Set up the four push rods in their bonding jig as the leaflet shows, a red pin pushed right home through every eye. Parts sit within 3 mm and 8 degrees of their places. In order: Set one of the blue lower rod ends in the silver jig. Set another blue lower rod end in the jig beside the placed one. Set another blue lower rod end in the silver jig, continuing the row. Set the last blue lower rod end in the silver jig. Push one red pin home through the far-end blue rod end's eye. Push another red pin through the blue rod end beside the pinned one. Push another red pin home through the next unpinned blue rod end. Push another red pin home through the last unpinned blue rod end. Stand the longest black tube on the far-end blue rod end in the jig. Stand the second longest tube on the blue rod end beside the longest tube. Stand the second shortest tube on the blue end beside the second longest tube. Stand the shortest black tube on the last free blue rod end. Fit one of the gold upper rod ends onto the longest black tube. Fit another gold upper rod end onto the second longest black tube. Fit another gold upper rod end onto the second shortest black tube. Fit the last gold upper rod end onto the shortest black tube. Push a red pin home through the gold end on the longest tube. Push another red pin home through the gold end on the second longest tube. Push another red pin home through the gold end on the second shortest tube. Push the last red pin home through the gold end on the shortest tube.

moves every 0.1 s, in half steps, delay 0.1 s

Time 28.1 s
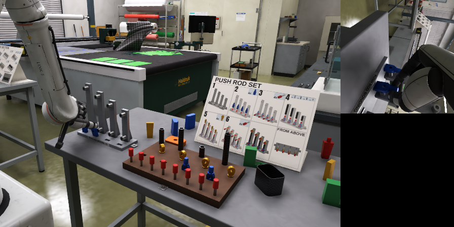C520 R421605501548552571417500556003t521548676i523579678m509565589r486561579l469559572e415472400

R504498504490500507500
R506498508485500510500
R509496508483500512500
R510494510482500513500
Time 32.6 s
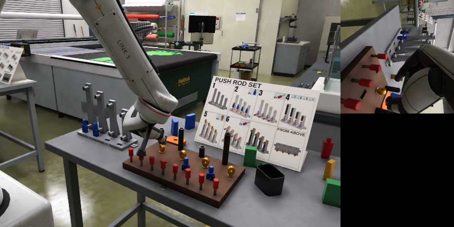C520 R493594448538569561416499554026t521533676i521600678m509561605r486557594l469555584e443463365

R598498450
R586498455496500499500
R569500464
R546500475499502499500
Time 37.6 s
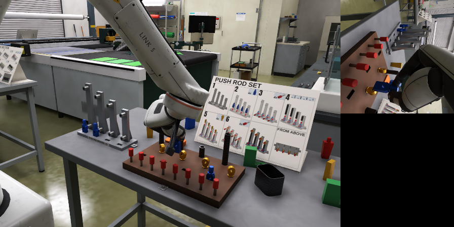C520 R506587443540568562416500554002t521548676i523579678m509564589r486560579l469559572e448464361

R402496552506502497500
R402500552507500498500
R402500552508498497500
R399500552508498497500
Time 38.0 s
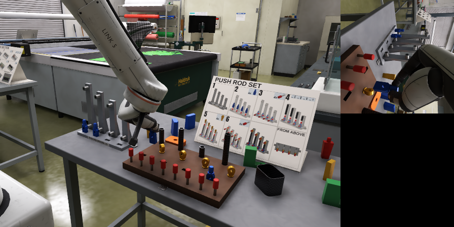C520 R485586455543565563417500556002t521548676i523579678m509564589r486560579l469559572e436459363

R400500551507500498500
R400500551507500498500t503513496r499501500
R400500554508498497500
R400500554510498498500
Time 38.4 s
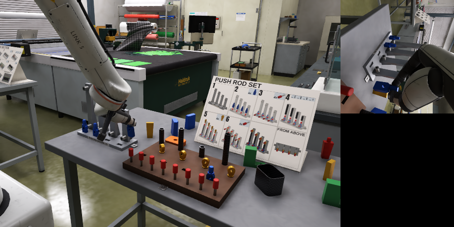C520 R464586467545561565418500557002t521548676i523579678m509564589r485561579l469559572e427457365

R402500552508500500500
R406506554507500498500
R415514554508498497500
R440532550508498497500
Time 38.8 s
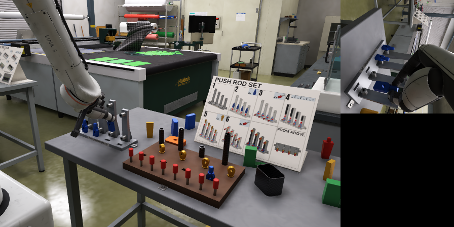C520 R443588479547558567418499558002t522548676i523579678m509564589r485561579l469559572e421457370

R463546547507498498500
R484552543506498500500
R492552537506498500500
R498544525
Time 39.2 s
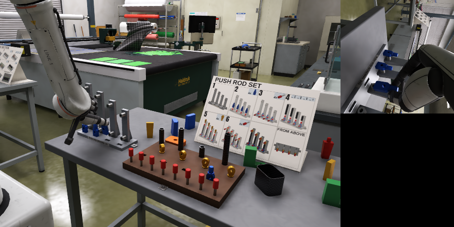C520 R436597489548555569418499558002t522548676i523579678m509564589r485561579l469559572e421463385

R503532514
R504514504
R503504500
hold
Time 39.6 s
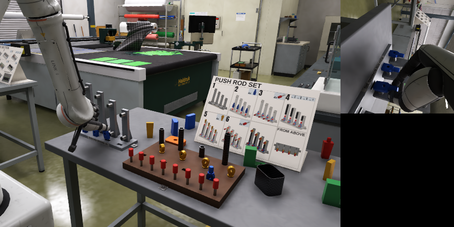C520 R436603492547554570418498557002t522548676i523579678m509564589r485561579l469559572e423469394

R501498499
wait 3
R503496497
hold
hold
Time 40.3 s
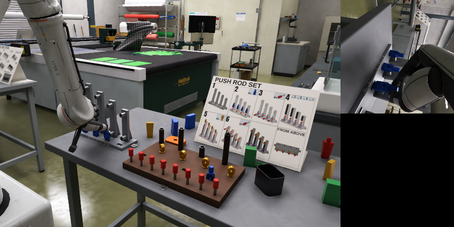C520 R436603492547554570418498557002t522548676i523579678m509564589r485561579l469559572e424469394

hold
R501502499500498497500
R503506497
R501504496500498497500
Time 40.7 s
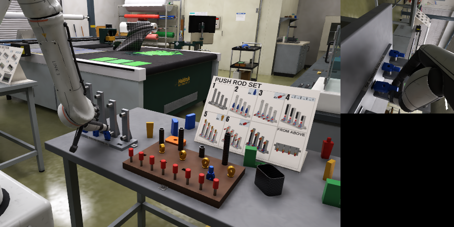C520 R436604492547553570417499556002t522548676i523579678m509564589r485561579l469559572e424469394

R497502494
R496500493
R498500493
R501500499497500503500
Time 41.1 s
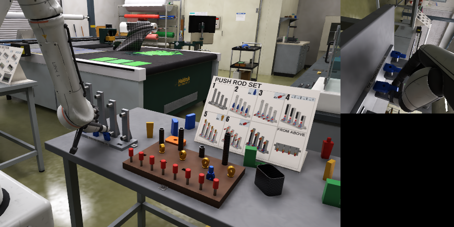C520 R436605491547553571417500556002t522548676i523579678m509564589r485561579l469559572e424470395

R504502501494500506500
R506500506487500510500
R507496510483500512500
R509494511480500512500
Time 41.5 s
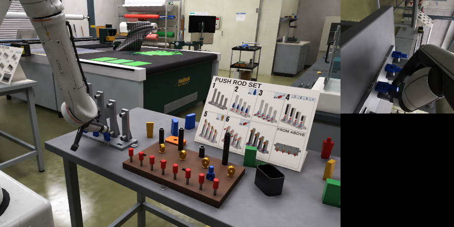C520 R437606492544560567417499556002t522548676i523579678m509564589r485561579l469559572e424469394

R509496508482500510500
R507496504487500507500
R504498501494500506500
R503498500497500503500
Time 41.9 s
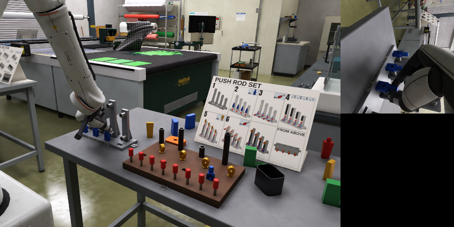C520 R438606494540569560417500556002t522548676i523579678m509564589r485561579l469559572e425468392

hold
hold
hold
hold
hold
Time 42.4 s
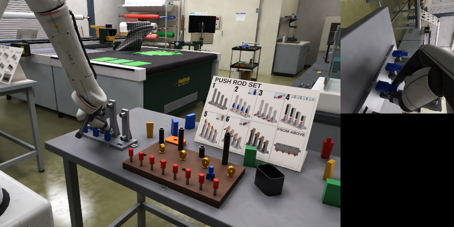C520 R438606494540570559417500556002t522548676i523579678m509564589r485561579l469559572e425468392

R497498497
hold
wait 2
Rt501507499i501493498
Rt499500500i500499500
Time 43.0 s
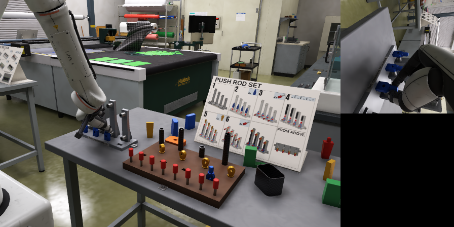C520 R438606494540570559417500556002t522548676i523579678m509564589r485561579l469559572e425468392

Rt500499500i500501500
Rt500499500i500501500
Rt501498499i500502499
Rt501498500i500503500
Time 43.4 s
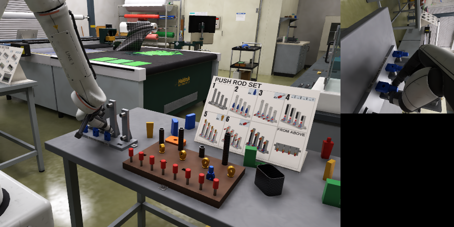C520 R438606494540570559417500556005t521546677i523581679m509564589r485561579l469559572e425468392

Rt500492500i498513500m500498506r500497504l501498505
R496490490t499487500i498516500m500499506r501496505l500498504
R485474475i499513499m500499511r500498508l501498508
R481460459t500495500i500506500m500500506r500499505l501499504
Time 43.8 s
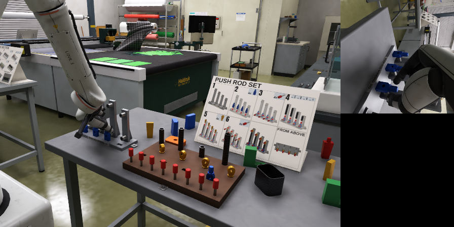C520 R437605494540570559417500556018t521538676i521593678m509563594r486558583l469557575e424467391

R487456448i500502500m499501505r500500504
R509462442t500501500m500500503r500500503l501500502
R544476437m500500503r500500503
R571488435m500500503r500500503l500500502
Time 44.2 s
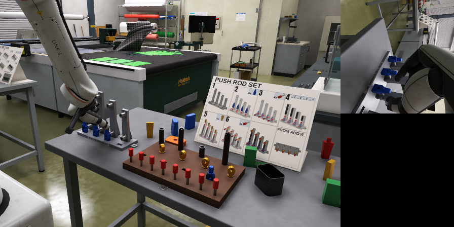C520 R435597483540570559417500556027t521533676i521600678m509563601r486557589l469556580e421460379

R585496438m500500503r500500503l500500503
R588498441
R591500441499500499500
R594498443l501499501
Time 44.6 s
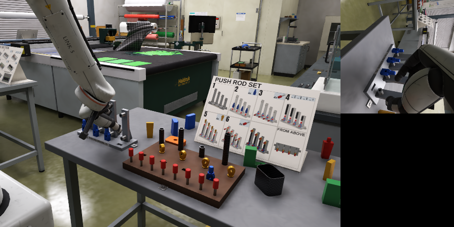C520 R452595470539570560417499555026t521534676i521599678m509562605r486557593l469556584e426459371

R594500446
R595500448
R594500449
R594500449
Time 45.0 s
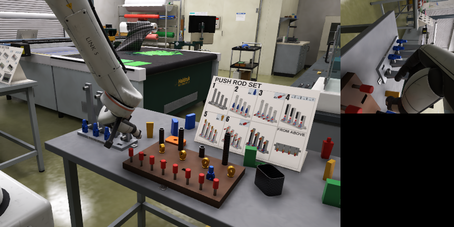C520 R471595459539569561416499554026t521534676i521599678m509562605r486557594l470555585e434460368

R594500449
R594500449499500499500
R597500449
R597498449
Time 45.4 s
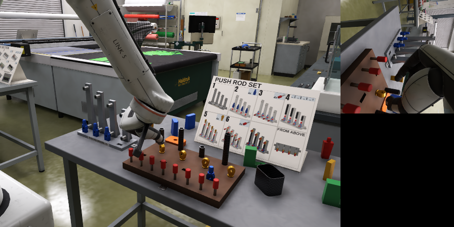C520 R491594448538569561416499554026t521534676i521599678m509562605r486557594l470555585e444463365

R594498449
R593500448
R594500449
R593498451
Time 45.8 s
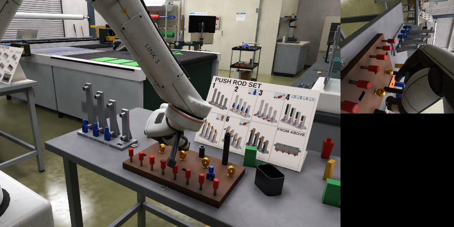C520 R509594439538569561416499554026t521534676i521599678m509562605r486557594l470555585e454467361

R590498451
R580498455499500499500
R562500465
R541500478
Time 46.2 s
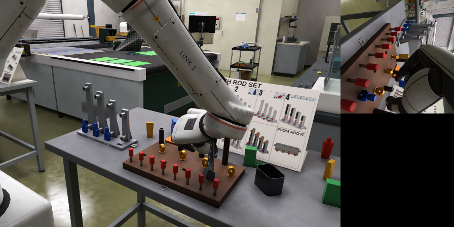C520 R531594427538569561416499553026t521534676i521599678m509562605r486557594l470555585e464474357

R518498490
R503498497
hold
hold
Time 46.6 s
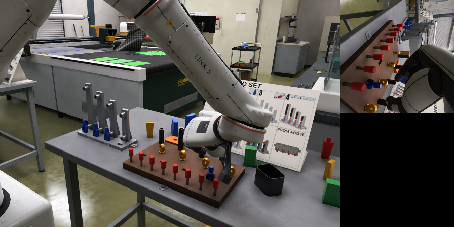C520 R536594424538569561416499554026t521534676i521599678m509562605r486557594l470555585e467476356

R499498499
R499500499t500501500i500498500
R499516499t500504500i500495500
R497536500
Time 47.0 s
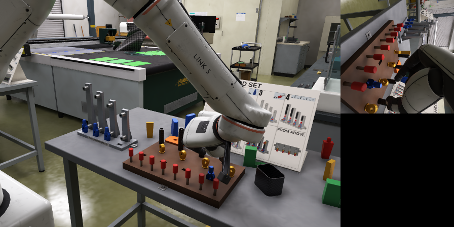C520 R536594424538569561416499554025t521534676i522599678m509562605r486557594l470555585e467476356

R497542500i500495500
R497538500t500503501i500495500
R499532499i500495500
R497528500t500504500i500495500
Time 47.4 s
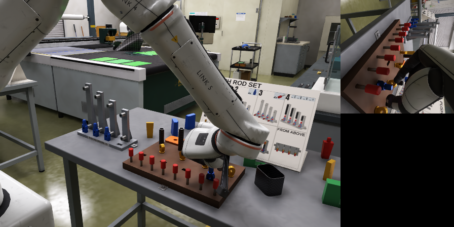C520 R536603424538569561416499554017t521539677i522592678m509562605r486557594l470555585e471480357

R497514500t500506500i500495500
Ri500495500
R499498499t500505500i501495500
R499498499t500505500i501495500
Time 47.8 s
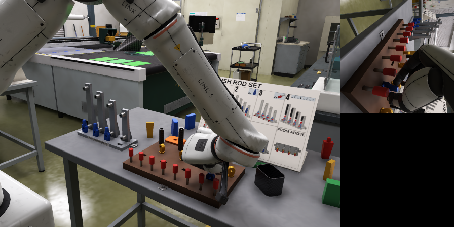C520 R536606424538569561416499554008t522545677i522586678m509562605r486557594l470555585e473482357

Rt500505500i501495500
Rt500505500i500495500
Rt500502499i500498499
Rt500507497i501493497m500500498r500500498l500501498
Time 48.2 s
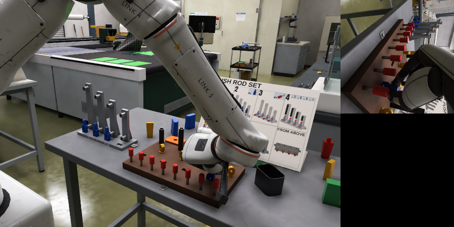C520 R536606424538569561416499554002t522549677i523582679m509562605r486557594l470555585e473482357

Rt501512496i502488496m500499495r500500496l501500496
Rt501514496i502486496r500500496l501501496
Rm500500495r500500496l501501496
Ri502487495m500500495r500500496l501501496
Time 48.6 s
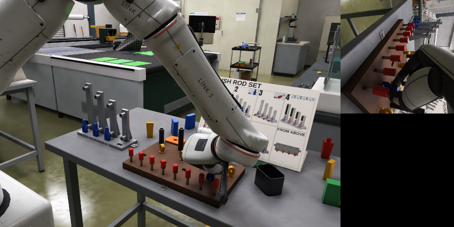C520 R536606424538569561416499554000t522550676i523581678m509561600r486557589l470556581e473482357

Rr500501496
R499496499m500500496r500501496l500501497
R499484499m500500496r500501496l500501497
R499470499
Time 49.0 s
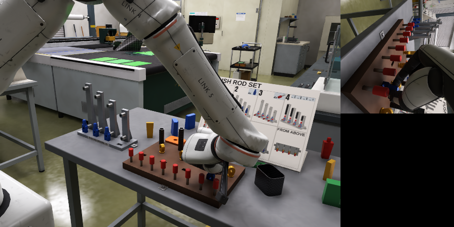C520 R536606424538570561416499554001t522549676i523581678m509562595r486558584l470557576e473482357

R497460500m500500496r499501497l500501497
R497458500
R497454500m500501497r499502498l500501498
R499454499
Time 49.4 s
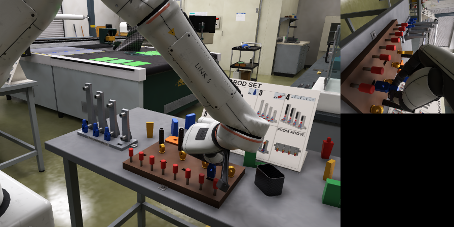C520 R536598424539570561416499554001t521549676i523581678m510562591r486559581l469559573e469478357

R499468499
Rm500501499r500502499
R497498500500500500500
hold
R496496501
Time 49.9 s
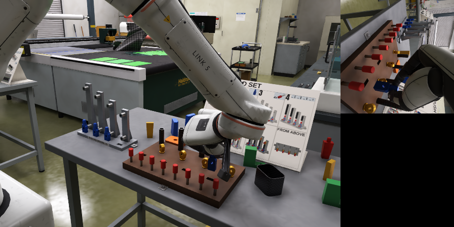C520 R536593424539570561416500554002t521549676i523581678m510564589r486561580l469559572e466475356

R482484510501500499500
R462470522
R437466533503500497500
R419472544506502497500
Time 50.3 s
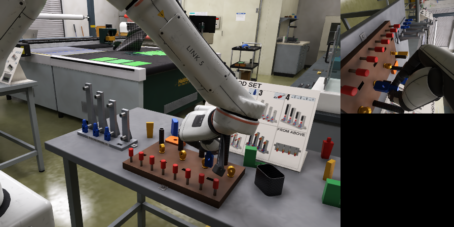C520 R532590427539569561416500554002t521549676i523581678m510564589r486561580l469559572e462472357

R409484551506502497500
R405496552506500497500
R405500549507500498500
R405500549507500498500
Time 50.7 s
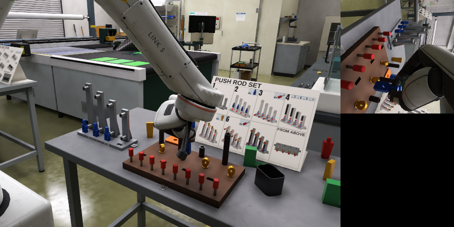C520 R514586437542566562417500556002t521549676i523581678m510564589r486561580l469559572e449464359

R407500549506500497500
R403502551507498498500
R405500549507498498500
R406500551507500498500
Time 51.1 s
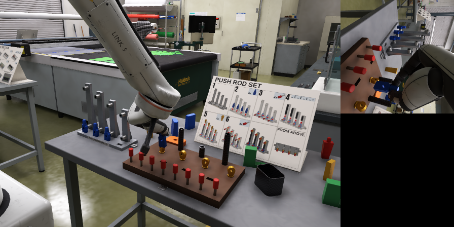C520 R494586449544563564417500556002t521549676i523581678m510564589r486561580l469559572e439460362

R406500551508500497500
R407500549
R405500549507498498500
R406500551508498497500
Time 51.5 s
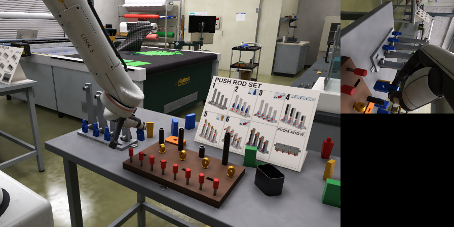C520 R474587460546560566418500557002t521549676i523581678m510564589r486561580l469559572e430458364

R414508551508500497500
R424518552507500498500
R447534549507498498500
R470546546507498498500
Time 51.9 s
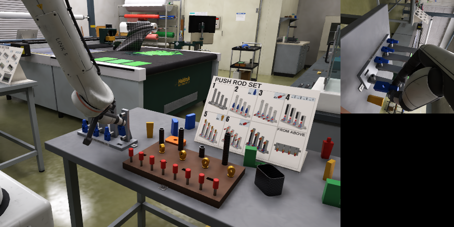C520 R455589471548556567419500558002t521549676i523581678m510564589r486561580l469559572e425458370

R486550540
R492548534506498500500
R499538524
R503530514t503514496i502488496
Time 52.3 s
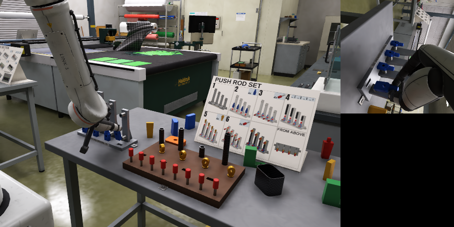C520 R450599480548554569419499558002t521549676i523581678m510564589r486561580l469559572e430465384

R504516507
hold
hold
hold
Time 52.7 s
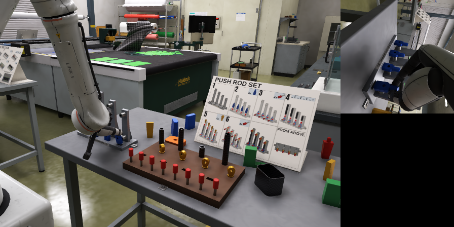C520 R451603482548553570418498558002t521549676i523581678m510564589r486561580l469559572e432468389

R500502500500502500500
R500506500
R500504497500502500500
R498502493
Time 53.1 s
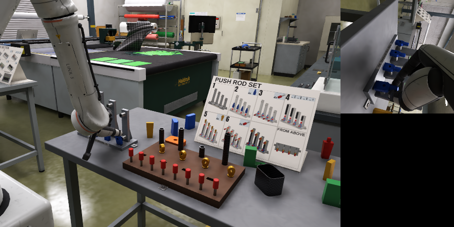C520 R451605483549553569419498558002t521549676i523581678m510564589r486561580l469559572e432469390

R496500493
R497500494
R501500499497500500500
R504500501493500504500
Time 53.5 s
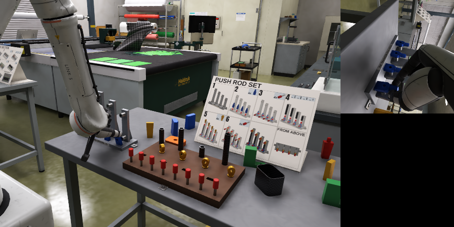C520 R450605482549553569419498559002t521550676i523581678m510564589r486561580l469559572e432469390

R504498507489500509500
R507498510483500512500
R509496511480500512500
R507494510483500512500
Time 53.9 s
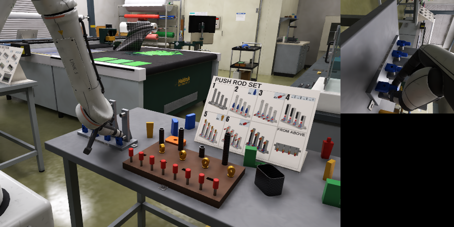C520 R451606484545563563419499559002t521550676i523581678m510564589r486561580l469559572e431468389

R506496506489500509500
R504498501492500506500
hold
hold
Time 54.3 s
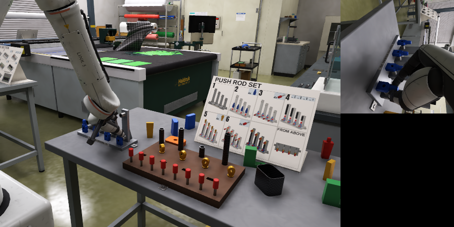C520 R452606485542570557419500559002t521550676i523581678m510564589r486561580l469559572e431467387

hold
Rt502510497i501491497
Rt501503499i501497499
Rt500499500i500501500
Rt500499500i500501500
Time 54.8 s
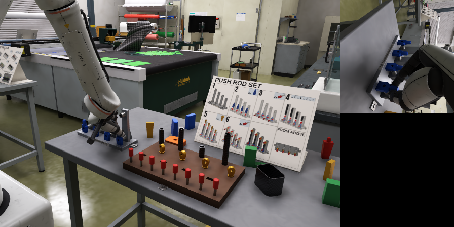C520 R452606485542570557419500559003t522549676i523581678m510564589r486561580l469559572e431466387

Rt500498500i499502500
Rt500498500i499502500
Rt500495500i499506500m500499502r500499502l500499502
R496494493t500490500i499512500m500500503r500500505
R486478478t500488500i499514500m499498510r500497508l501498507
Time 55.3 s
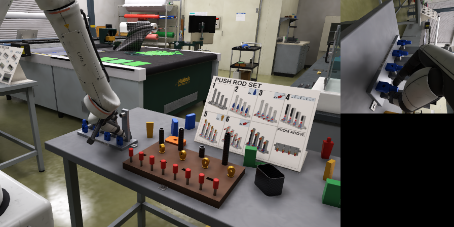C520 R452606485542570557419500559008t521545677i522585678m510564589r486561580l469559573e431466387

R478460462t500492500m499499506r500499504l501499505
R481456451500504500500m499499509r500496506l501497505
R489462451499512501500m500500508r500497505l501498504
R499474463496528501500l501498504
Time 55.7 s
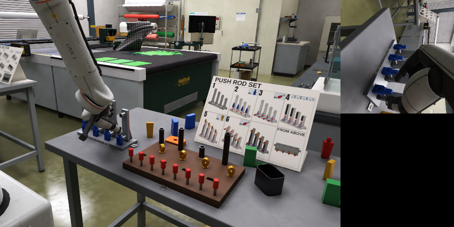C520 R449599478542570557420500560025t521534677i521599678m509562598r486558588l469556579e426461378

R507484476494542503500r500500503
R512490479493548507500r500501502l500501502
R518492476493548510500m500500501
R522492474495546511500l500501501
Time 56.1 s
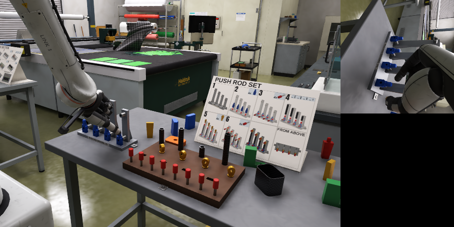C520 R451595471553574542439500579026t521534677i521600678m509562605r486556593l470554583e419457370

R524494476496546513500
R527492476499546513500
R528494474499546513500
R529494470502546510500
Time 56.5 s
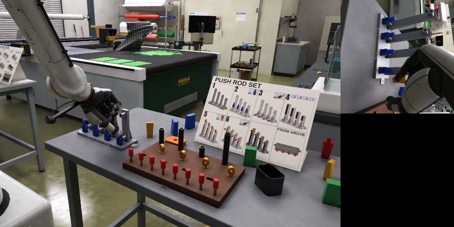C520 R456595465556580520470498595026t521534677i521600678m509562605r486557594l469555584e415456366

R529494470503544508500
R529496470503540503500
R531496471500538497500
R529498470497538492500
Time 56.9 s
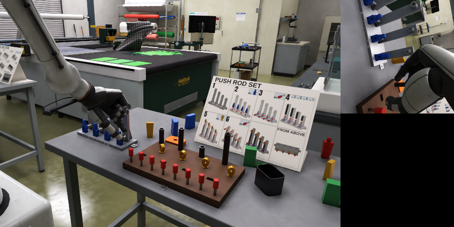C520 R462594458554584504502494600026t521534677i521600678m509562605r486557594l469555584e414455363

R526498473493536487500
R525500474488534486500
R522500477486530489500
R517500483487524490500
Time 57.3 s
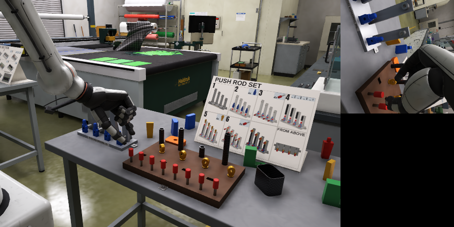C520 R468593451558580486528497596026t521534677i521600678m509562605r486557594l469555584e413456367

R510500490491514494500
hold
hold
R500498497499500499500
